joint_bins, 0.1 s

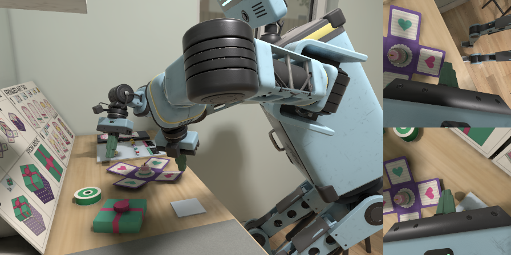R joints 96 -3 -45 57 -125 87 -33, 644 49 45, 9 41 -91, 97 -25 -1, 0. L joints -43 130 61 126 -76 50 -39, 393 134 46, -10 -41 -91, -97 26 -1, 0. Torso joints 337. Base. Camera 320 853 337, 6 -97 -23, -100 -7 1

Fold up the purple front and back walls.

127 126 127 124 127 125 126 0 126 128 126 129 124 125 129 0 128 128 128 128
